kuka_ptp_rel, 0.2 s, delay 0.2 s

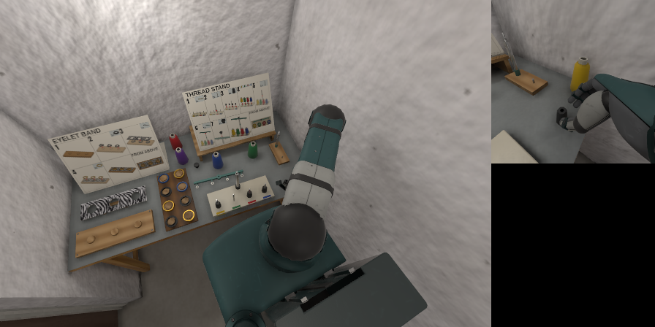R joints 49 88 120 -77 50, 335 -259 49, 57 4 -82, 7 -100 0, 34, tips 15 22 124, 21 72 125, 4 72 125. Torso joints 865. Base. Camera 1 143 1021, 46 -23 -86, -44 -90 0

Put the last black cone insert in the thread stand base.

PTP_REL {A1 -0.40, A2 0.59, A3 -1.03, A4 0.42, A5 0.08}
GRIP(34.7)
